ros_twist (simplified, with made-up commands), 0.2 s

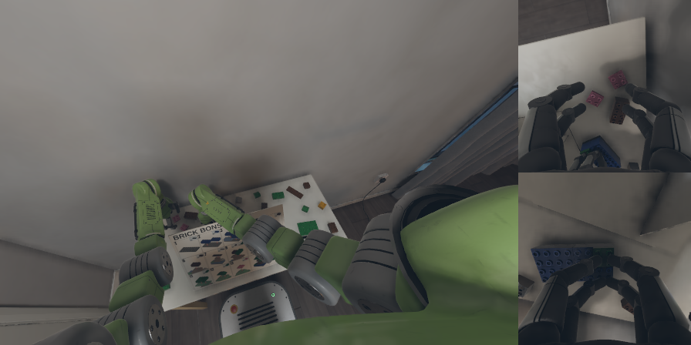R 483 94 47, 0 2 -100, -35 94 2, 7, tips 19 -11 146, 18 12 147, -18 9 144, -18 -5 144. L 550 274 70, -1 0 -100, 98 -21 -1, 57, tips 18 37 147, 18 -37 146, -18 -37 146, -18 37 146. Base. Camera 103 -20 908, 57 -17 -81, -29 -96 0

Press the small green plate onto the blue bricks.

right_twist: {linear: {x: -0.006, y: -0.003, z: -0.022}, angular: {x: 0.00, y: 0.00, z: 0.00}}
right_gripper: {position: 0.000}
right_thumb: {thumb_x: 0.000, thumb_y: 0.020, thumb_z: -0.011}
right_index: {index_x: 0.000, index_y: -0.025, index_z: -0.015}
right_middle: {middle_x: 0.000, middle_y: -0.024, middle_z: -0.011}
right_ring: {ring_x: 0.000, ring_y: 0.024, ring_z: -0.015}
left_twist: {linear: {x: 0.000, y: 0.000, z: 0.000}, angular: {x: 0.00, y: 0.00, z: 0.00}}
left_gripper: {position: 0.057}
left_thumb: {thumb_x: 0.000, thumb_y: 0.000, thumb_z: 0.000}
left_index: {index_x: 0.000, index_y: 0.000, index_z: 0.000}
left_middle: {middle_x: 0.000, middle_y: 0.000, middle_z: 0.000}
left_ring: {ring_x: 0.000, ring_y: 0.000, ring_z: 0.000}
cmd_vel: {linear: {x: 0.000, y: 0.000}, angular: {z: 0.00}}
